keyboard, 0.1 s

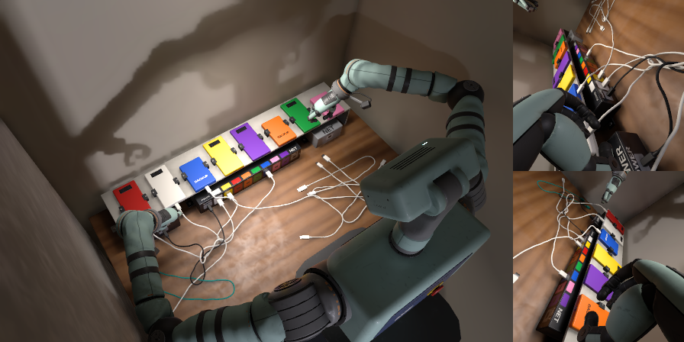R 226 1030 858, -3 100 9, -94 0 -33, 10, tips 15 24 90, 14 55 91, 5 37 63. L -234 1137 541, -19 96 18, -73 -2 -69, 11, tips 14 -23 91, 14 -56 91, 6 -37 62. Base. Camera 2074, 2 84 54, 100 -2 0

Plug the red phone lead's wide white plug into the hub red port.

R> x1 L> d16 f5 s3 q7 x1
